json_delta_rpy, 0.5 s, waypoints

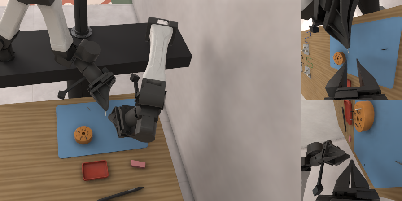R 379 16 870, 82 48 -31, -41 12 -90, 1. L 428 37 878, -26 -47 -84, -7 88 -47, 28. Camera 1024 -130 1732, -58 28 -77, 28 95 14

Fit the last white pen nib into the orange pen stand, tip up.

{"right": {"position": {"x": -0.5, "y": -14.5, "z": 17.2}, "rotation": {"roll": 8.2, "pitch": 12.5, "yaw": -7.6}, "grip": 0.00}, "left": {"position": {"x": 41.9, "y": 6.4, "z": -3.6}, "rotation": {"roll": 7.7, "pitch": -13.1, "yaw": -7.2}}}
